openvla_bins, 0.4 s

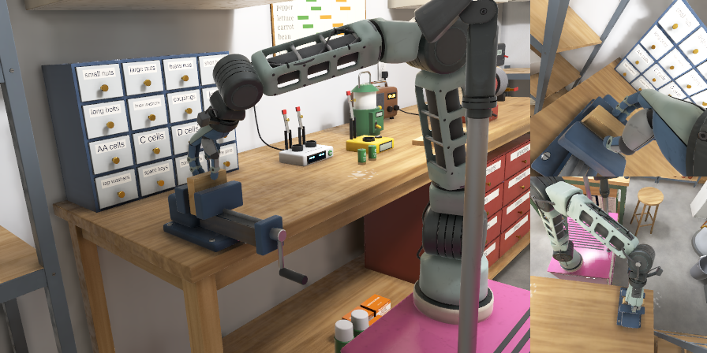R -124 -8 1006, 6 96 28, -72 -15 68, 34, tips 12 16 104, 21 63 105, 5 63 105, -9 35 51, -18 33 47. Camera 1297, -7 -96 -27

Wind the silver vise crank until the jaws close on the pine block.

149 113 98 141 94 110 114 128 128 129 127 128 128 128 128 128 128 127 130 128 128 130
